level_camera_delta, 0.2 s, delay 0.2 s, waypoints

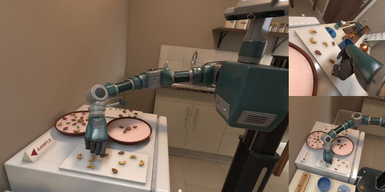R -125 403 457, 0 100 1, 29 1 -96, 10, tips 17 29 107, 17 65 108, 6 43 74, -10 40 66, -21 39 59. Base. Camera 432, 3 33 94, 100 -9 0

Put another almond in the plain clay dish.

R507513500500499500501t500501499i500500500m501501499r500500500l500500500 B500500500
